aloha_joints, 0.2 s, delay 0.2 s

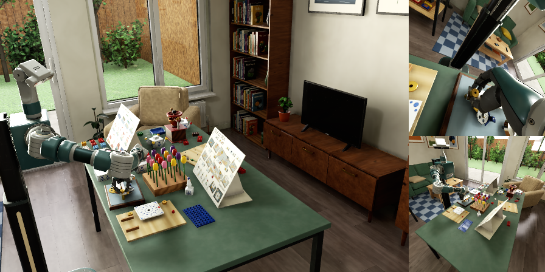R joints 75 37 -99 99 112 -81 -105, 380 -67 839, 0 1 -100, -94 33 0, 19, tips 14 29 124, 24 64 125, 5 62 124, -10 41 57, -22 40 52. Torso joints 705. Base. Camera 89 -1713 1787, 39 84 -38, 90 -43 -4
[1.301, 0.647, -1.725, 1.720, 1.954, -1.412, -1.825, 0.20, 0.014, 0.029, 0.124, 0.024, 0.064, 0.125, 0.005, 0.062, 0.124, -0.010, 0.041, 0.057, -0.022, 0.040, 0.052, 0.705, 0.000, 0.000, 0.000]

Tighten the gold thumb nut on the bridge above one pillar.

[1.372, 0.426, -1.838, 1.717, 1.768, -1.736, -2.412, 0.21, 0.014, 0.030, 0.124, 0.024, 0.065, 0.125, 0.005, 0.064, 0.124, -0.010, 0.041, 0.059, -0.021, 0.040, 0.054, 0.705, 0.000, 0.000, 0.000]
